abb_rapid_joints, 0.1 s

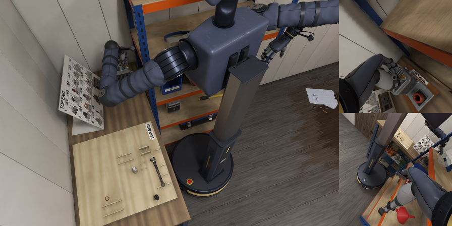R joints 72 143 -118 115 124 -70 -132, 18 -467 242, 0 0 -100, 13 99 0, 96, tips 15 -12 123, 21 106 124, 4 106 125, -13 107 122, -28 104 102. L joints 37 46 -44 96 58 -58 -2, 573 229 216, 1 0 -100, -83 57 0, 22, tips 15 -29 123, 23 -66 125, 6 -67 124, -10 -40 66, -21 -39 59. Torso joints 931. Base. Camera -420 559 1135, 47 -30 -83, -58 -81 -4
T_ROB_R: MoveAbsJ [71.9,142.9,-117.7,115.4,123.6,-69.8,-131.9], vmax, fine, tool0;
T_ROB_R: g_MoveTo 96.0;
T_ROB_R: Set_thumb [15.0,-12.0,123.1];
T_ROB_R: Set_index [21.1,105.7,124.2];
T_ROB_R: Set_middle [4.0,106.2,125.3];
T_ROB_R: Set_ring [-12.5,106.7,121.6];
T_ROB_R: Set_little [-28.1,104.4,102.2];
T_ROB_L: MoveAbsJ [37.3,46.5,-43.5,95.7,57.7,-58.3,-1.6], vmax, fine, tool0;
T_ROB_L: g_MoveTo 21.9;
T_ROB_L: Set_thumb [15.2,-29.4,123.4];
T_ROB_L: Set_index [23.4,-66.2,124.5];
T_ROB_L: Set_middle [6.0,-66.5,124.2];
T_ROB_L: Set_ring [-9.9,-40.3,65.5];
T_ROB_L: Set_little [-21.3,-38.9,59.2];
Set_torso [931.1];
Set_base [0.0,0.0,0.0];

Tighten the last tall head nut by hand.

T_ROB_R: Set_thumb [14.9,-11.9,123.1];
T_ROB_R: Set_index [21.1,105.6,124.3];
T_ROB_R: Set_middle [3.9,106.2,125.3];
T_ROB_R: Set_ring [-12.6,106.7,121.6];
T_ROB_L: g_MoveTo 28.3;
T_ROB_L: Set_thumb [14.9,-25.0,124.6];
T_ROB_L: Set_index [23.4,-69.2,125.6];
T_ROB_L: Set_middle [6.0,-68.5,125.2];
T_ROB_L: Set_ring [-9.9,-40.2,67.0];
T_ROB_L: Set_little [-21.3,-38.9,60.2];
